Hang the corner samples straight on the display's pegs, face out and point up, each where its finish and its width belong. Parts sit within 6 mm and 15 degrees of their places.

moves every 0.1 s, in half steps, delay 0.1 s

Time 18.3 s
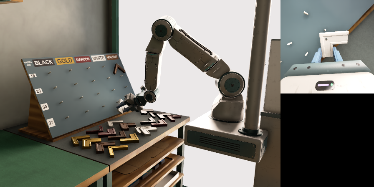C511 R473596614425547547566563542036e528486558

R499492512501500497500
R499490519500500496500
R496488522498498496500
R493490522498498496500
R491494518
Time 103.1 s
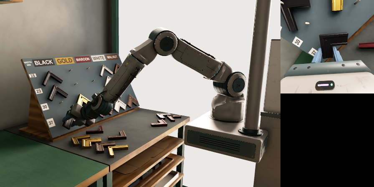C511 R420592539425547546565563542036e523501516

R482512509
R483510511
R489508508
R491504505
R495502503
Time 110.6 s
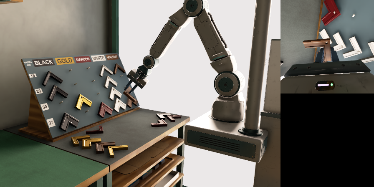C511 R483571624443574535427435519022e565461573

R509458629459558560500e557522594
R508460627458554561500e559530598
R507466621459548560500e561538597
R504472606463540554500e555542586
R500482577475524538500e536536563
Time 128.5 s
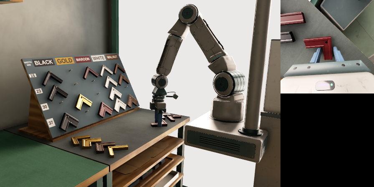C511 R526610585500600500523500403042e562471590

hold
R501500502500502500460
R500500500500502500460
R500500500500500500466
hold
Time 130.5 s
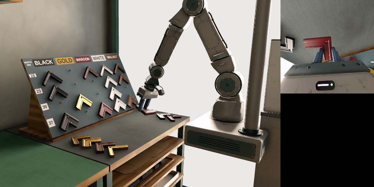C511 R502591593469593519425488435029e562461565

R433476524481580549500
R433474524478580552500e464514453
R434474526474578554500e466516466
R433474522471574556500e470516482
R433476524466570559500e476516501
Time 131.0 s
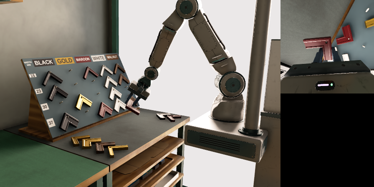C511 R485585599448579532417444503029e553463553

R436474525462566561500
R435474523459562563500
R433474522457558564500
R433480524456552562500
R437482522458544558500e469526532
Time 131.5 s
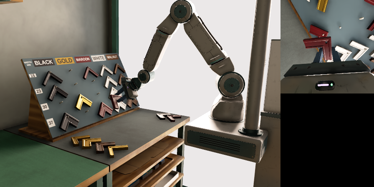C511 R467578605431559542475426562029e547468557

R449488520470532545500e475524525
R465496514481518528500e480520517
R481502510490508512500
R488502507
R492504502500500500500
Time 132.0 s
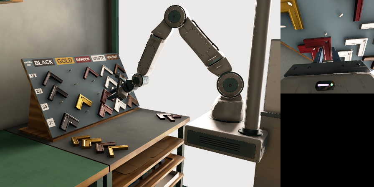C511 R457577609425547546509438578029e542473563

R495504503
hold
R500500500
hold
hold
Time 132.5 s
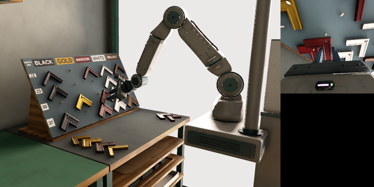C511 R456577610425547546509438578029e541474563

hold
R497496499
R491494496
R487492493
R485492492
R486492494
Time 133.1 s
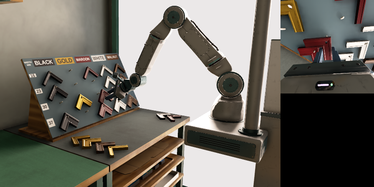C511 R454576608425547546509438578029e541474562

R486496499
R486500503
R488506507
R487508509
R485510510
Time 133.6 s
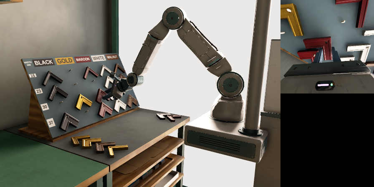C511 R451576609425547546509438578029e539475562

R484512508
R486510508
R489506506
R495504503
R498502501
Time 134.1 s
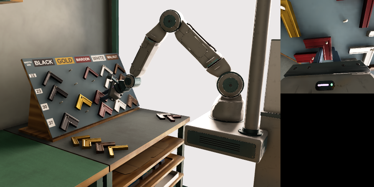C511 R447578611425547546509438578029e536478564

hold
hold
R500500500499500498510
R500500500499500498509
hold
hold
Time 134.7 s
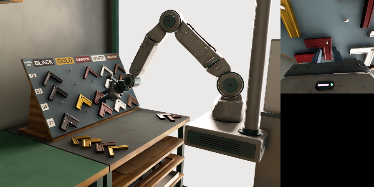C511 R447579611425548546508438578038e536478564

R504498498
R508494494
R518488488
R528482485
R549486485498502496500
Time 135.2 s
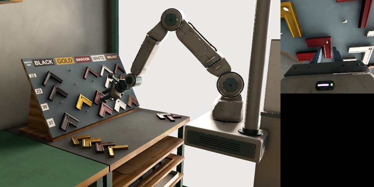C511 R450577609425548546508438578038e538477563

R571492489492502489500
R599506499486500478500
R625518513481500469500
R639532524479500464500
R646536527475500461500
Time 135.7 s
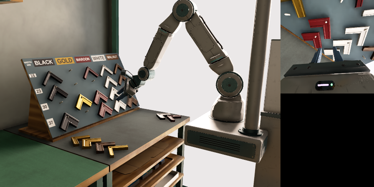C511 R474578609435564541499445584038e551467564

R648538528474500459500
R650536527473500458500
R650536527473500458500
R650534527474500459500
R650536527474500459500
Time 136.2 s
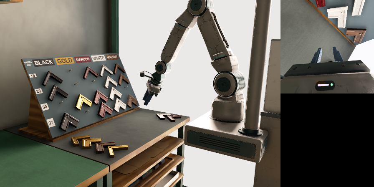C511 R512587616463590524484468593038e570460575

R649538525474498459500e550506551
R642540524477498460500e533512550
R632540523479500464500
R602536518482500471500
R563530512488500482500
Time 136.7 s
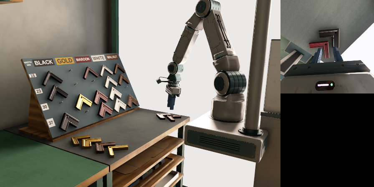C511 R547597622494600504477495597038e582462588

R531522506495500491500
R510512502
R502506499
hold
hold
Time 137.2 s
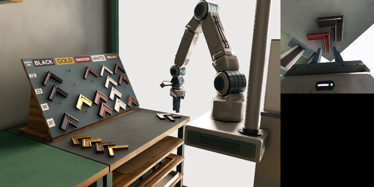C511 R553601623500600501476500597038e581464592

hold
R500506500
R499514498
R499524498
R499528498
R499532498498500501500
